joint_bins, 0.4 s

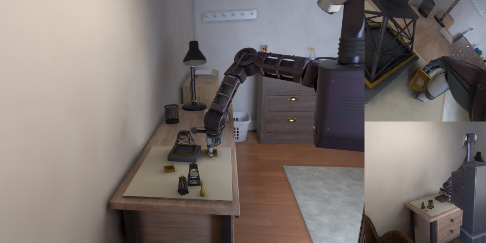R joints 103 20 -140 98 -106 74 -27, 517 -162 22, 0 0 -100, 34 -94 0, 52, tips 13 6 105, 20 70 105, 5 70 106, -8 34 55, -18 33 50. Torso joints 614. Base. Camera 176 865 529, 39 -86 -32, -92 -40 -5

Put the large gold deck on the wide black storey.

131 129 129 131 129 129 126 106 129 142 126 127 121 127 128 121 126 128 128 125 129 128 125 128 128 128 128
